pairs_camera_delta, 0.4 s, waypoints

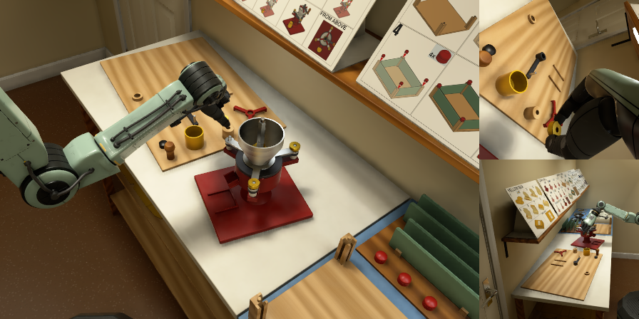R -45 -111 1107, 41 51 76, -35 -68 65, 9, tips 20 37 148, 20 77 150, 8 54 76, -13 51 68. Base. Camera 885, 3 -70 -71

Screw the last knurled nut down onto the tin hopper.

position x=+16 y=+25 z=-56 rotation rx=-0.3 ry=-4.3 rz=-3.7 grip=-9 thumb thumb_x=+1 thumb_y=+15 thumb_z=-4 index index_x=+2 index_y=-16 index_z=-5 middle middle_x=+0 middle_y=+0 middle_z=+0 ring ring_x=+0 ring_y=+0 ring_z=-1 | base forward=+0 left=+0 turn_left=+0.0
